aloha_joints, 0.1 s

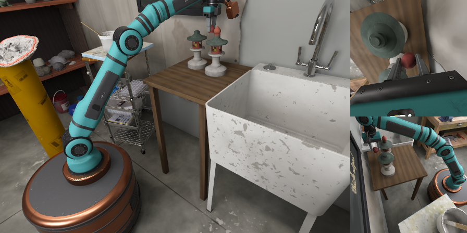R joints 12 35 39 3 106 74, 944 -171 1062, 0 5 -100, 100 8 0, 37. Camera -43 -983 1326, 52 64 -57, 74 -67 -7
[0.203, 0.618, 0.675, 0.049, 1.854, 1.298, 0.33]

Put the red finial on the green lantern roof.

[0.170, 0.514, 0.789, 0.050, 1.845, 1.331, 0.25]
